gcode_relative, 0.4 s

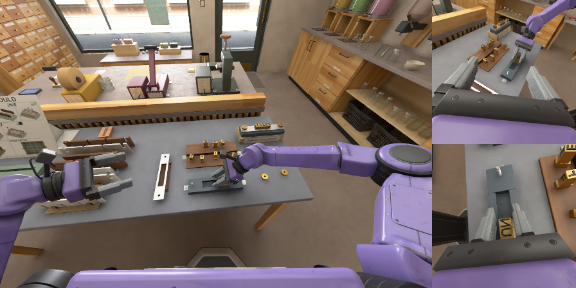R 418 -3 893, -7 68 -73, 100 10 -1, 33. L 355 270 1088, 50 -81 -30, -85 -52 -3, 94. Base. Camera 128 0 1457, 66 -1 -75, -1 -100 0

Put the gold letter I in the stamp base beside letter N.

T1 G91 G1 X34.8 Y-1.2 Z59.5 A-10.0 B-1.1 C-0.5 S33.2
